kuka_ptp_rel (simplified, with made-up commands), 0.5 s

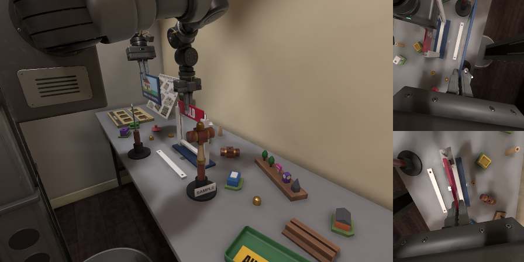R joints 101 -8 -113 82 -67 14 95, 508 34 235, 0 0 -100, 100 -9 0, 4. L joints 115 39 -100 136 -64 17 97, 384 166 366, -2 -26 -97, -100 8 0, 4. Torso joints 813. Camera 15 -683 489, 55 74 -39, 80 -61 -3

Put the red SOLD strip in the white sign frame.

R: PTP_REL {A1 -9.24, A2 -1.96, A3 -4.70, A4 -6.33, A5 4.02, A6 -5.70, A7 -3.36}
R: GRIP(0.0)
L: PTP_REL {A1 0.02, A2 0.04, A3 0.02, A4 0.11, A5 0.01, A6 -0.02, A7 0.07}
L: GRIP(0.0)
